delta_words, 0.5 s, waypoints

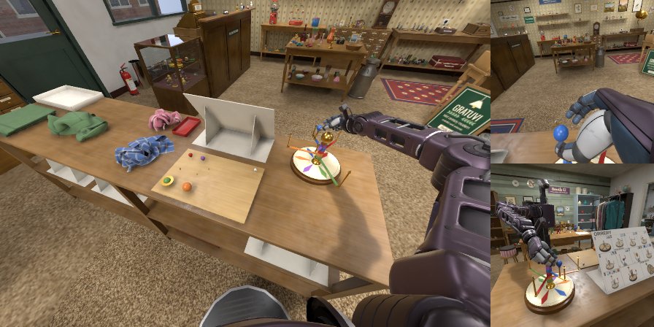R 334 399 587, -55 71 45, 63 0 78, 36, tips 12 15 104, 20 64 106, 5 63 105, -9 34 55, -18 33 48. Base. Head -10 47. Camera 588, 0 73 68, 100 0 0

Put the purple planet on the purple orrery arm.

R right 13 up 8 near 11 tipaway 0 open 1t500499500i500501500m500501500r500500501l500500501 B500500500
